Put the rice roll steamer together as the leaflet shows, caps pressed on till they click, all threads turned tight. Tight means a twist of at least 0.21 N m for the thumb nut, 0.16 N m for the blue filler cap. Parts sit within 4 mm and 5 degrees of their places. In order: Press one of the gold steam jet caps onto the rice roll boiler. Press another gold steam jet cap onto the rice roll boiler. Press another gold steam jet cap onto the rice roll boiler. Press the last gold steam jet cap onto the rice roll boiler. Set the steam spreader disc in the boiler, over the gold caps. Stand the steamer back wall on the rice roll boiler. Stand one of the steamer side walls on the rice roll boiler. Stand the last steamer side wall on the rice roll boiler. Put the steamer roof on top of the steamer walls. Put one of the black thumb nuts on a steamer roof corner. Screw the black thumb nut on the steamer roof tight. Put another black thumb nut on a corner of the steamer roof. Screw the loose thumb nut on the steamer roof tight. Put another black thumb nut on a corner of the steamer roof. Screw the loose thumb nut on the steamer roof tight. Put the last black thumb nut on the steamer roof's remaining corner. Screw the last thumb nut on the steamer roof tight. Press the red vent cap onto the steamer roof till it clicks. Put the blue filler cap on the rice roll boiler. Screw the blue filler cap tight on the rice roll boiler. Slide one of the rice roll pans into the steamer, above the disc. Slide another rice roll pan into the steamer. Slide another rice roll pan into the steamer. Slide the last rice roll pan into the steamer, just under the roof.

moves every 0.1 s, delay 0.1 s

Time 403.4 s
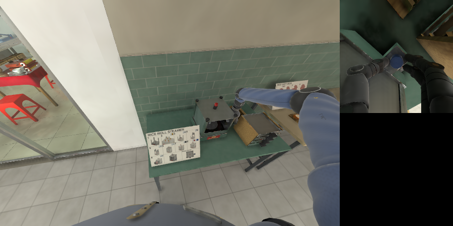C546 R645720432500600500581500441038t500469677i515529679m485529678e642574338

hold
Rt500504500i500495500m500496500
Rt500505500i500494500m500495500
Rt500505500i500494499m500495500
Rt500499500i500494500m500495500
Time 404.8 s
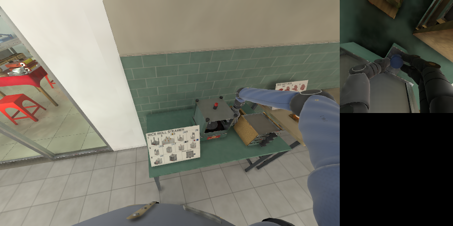C546 R645720432500600500556500417026t500474676i515522678m485521678e643577337

R499497499500556500500t500520493i500483494m500485495
R499497499500555500500t500520492m500484494
R499497499500549500500
R499497499500540500500
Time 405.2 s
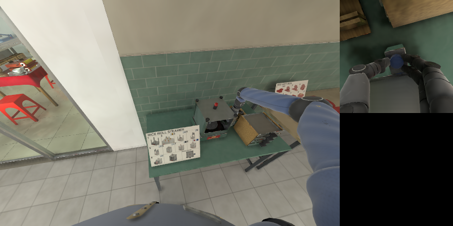C546 R645720432500600500479500402025t500474676i515522678m485521678e644583334

R498497499500524500500
hold
Rt500518493i500484494m500487495
Rt500514495i500487495m500490496
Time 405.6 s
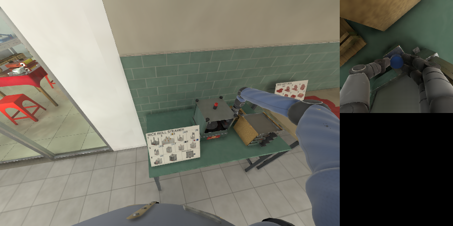C546 R645720432500600500452500412025t500474676i515522678m485521678e645586333

Rt500511497i500491497m500492498
R499497498500499499500t500504499i500497499m500497499
R499497498500498499500t500499500i500501500m500501500
R499497499500497500500t500498500i500502500m500502500
R499497499500494500500t500498500i500503500m500503500
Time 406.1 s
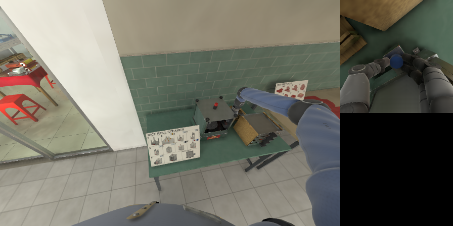C546 R645720432500600500454500411029t500472677i515523678m485522678e645586333

R499497498500480500500t500497500i500504500m500504500
R499498498500464500500
R499498499500453500500i500503500m500503500
R499499499500447500500t500501500i500503500m500503500
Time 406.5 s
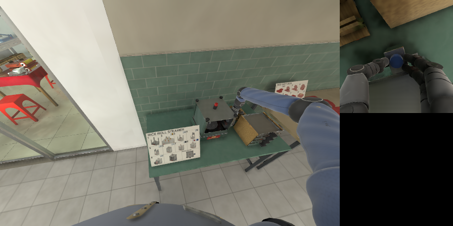C546 R645720432500600500489500401035t500469677i515527679m485526678e645584334

R499498499501445500500t500501500m500503500e491486511
R499498497501446500500
R499497498500453500500
R499498498500461500500t500499500
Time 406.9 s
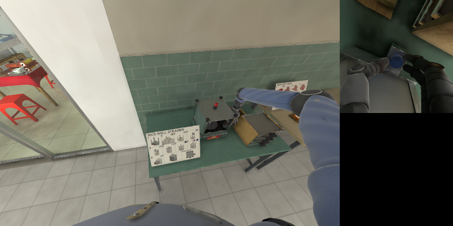C546 R646720432500600500562500422037t500470677i515530679m485529678e643577336

R498498499500477500500
hold
hold
hold
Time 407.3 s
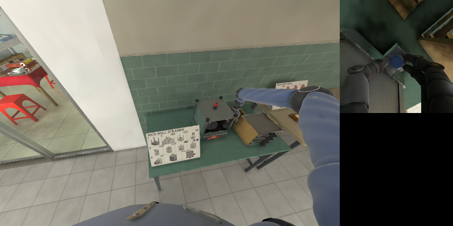C546 R645720432500600500581500442038t500469677i515530679m485529678e642574338

R499498498t500505500i500494500m500495500
hold
Rt500505500i500494500m500495500
Rt500500499i500494500m500495500
Ri500497500m500495500
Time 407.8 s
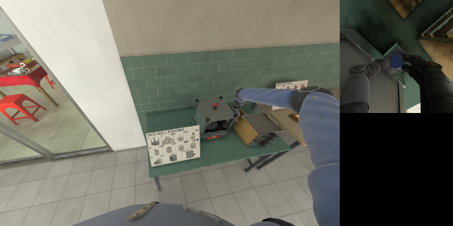C546 R645720432500600500581500442030t500472677i515525679m485525678e642574338

Ri500499499m500495500
Rt500509498i500493498m500496499
Rt500517495i500488496m500491496
Rt500518495i500488496m500491496
Rt500516495i500488496m500490496
R499498499501510500500i500487496
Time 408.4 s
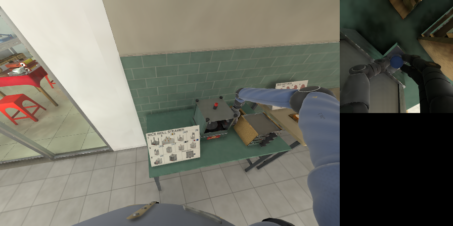C546 R645720432500600500581500442026t500474676i515522678m485522678e642574338

R499498499500528500500
R500497499500543500500
R499498499500552500500t500516494i500486495m500489496
R499497499500556500500t500518494i500485495m500487496
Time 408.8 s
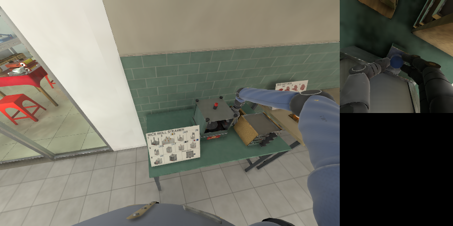C546 R645720432500600500547500412026t500474676i515522678m485522678e643577337

R499497499500556500500t500520493i500483494m500486495
R499497499500552500500t500521492m500485495
R499497498500545500500i500482493m500485494
R499497498500532500500
